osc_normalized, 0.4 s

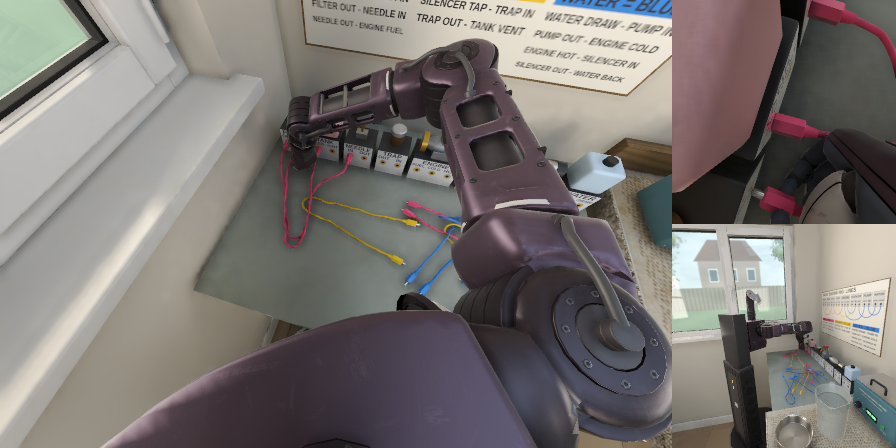R 603 -78 31, 77 36 -53, -43 -34 -84, 2, tips 12 29 92, 15 48 93, 5 38 53, -8 37 47, -18 35 43. Base. Head -19 62. Camera 111 -22 521, 44 -16 -88, -33 -94 0

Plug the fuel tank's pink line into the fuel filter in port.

[0.012, -0.020, 0.015, 0.010, 0.009, -0.001, 1.00, 0.000, 0.000, 0.000, 0.000, 0.000, 0.000, 0.000, 0.000, 0.000, 0.000, 0.000, 0.000, 0.000, 0.000, 0.000, 0.000, 0.000, 0.000, 0.000, 0.000]
